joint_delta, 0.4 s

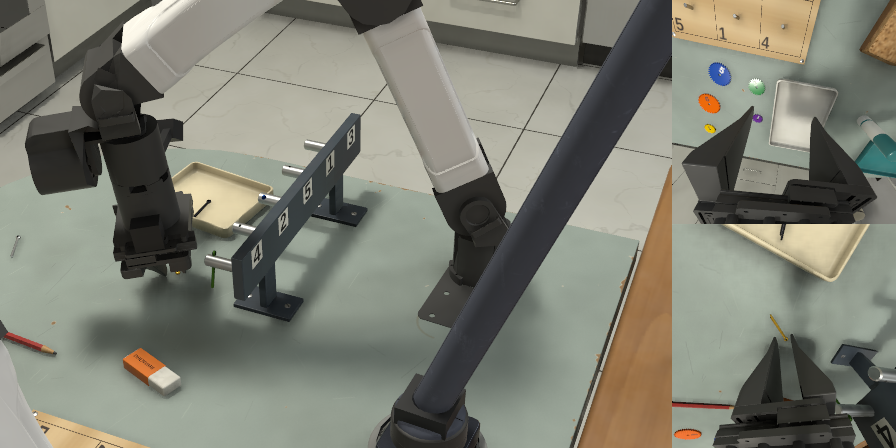R joints 33 23 102 62 89 -88, 357 -156 13, -11 -5 -99, -85 -51 12, 18. L joints -2 26 76 80 85 0, 397 294 109, -3 -9 -100, -3 100 -9, 75. Camera -222 607 727, 37 -73 -58, -90 -44 -1

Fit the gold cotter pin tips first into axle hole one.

R500501500496500500482
